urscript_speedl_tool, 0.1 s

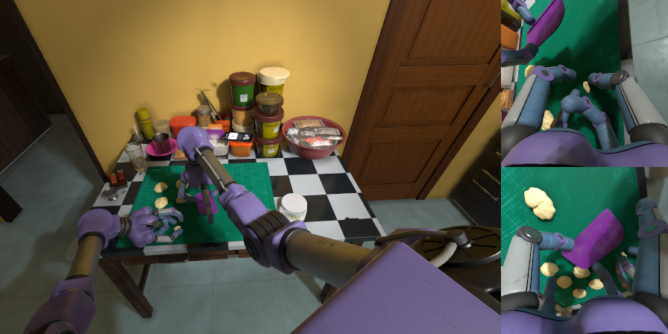R -181 695 634, 0 100 0, -94 0 -35, 55, tips 0 -38 169, 120 0 176, 0 37 168, -116 0 177. L -285 759 542, 61 64 46, 60 0 -80, 30, tips 0 24 180, 35 0 179, 0 -26 179, 26 0 114. Camera 779, 0 65 76, 100 0 0

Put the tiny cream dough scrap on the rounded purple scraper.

speedl(in_tool([0.000, 0.000, 0.000, 0.00, 0.00, 0.00]), a=5) # right
rq_move(203) # right
set_thumb([0.000, 0.000, 0.000]) # right
set_index([0.000, 0.000, 0.000]) # right
set_middle([0.000, 0.000, 0.000]) # right
set_ring([0.000, 0.000, 0.000]) # right
speedl(in_tool([0.000, 0.000, 0.000, 0.00, 0.00, 0.00]), a=5) # left
rq_move(225) # left
set_thumb([0.000, -0.020, -0.001]) # left
set_index([0.000, 0.000, 0.000]) # left
set_middle([0.000, 0.010, 0.000]) # left
set_ring([0.000, 0.000, 0.000]) # left
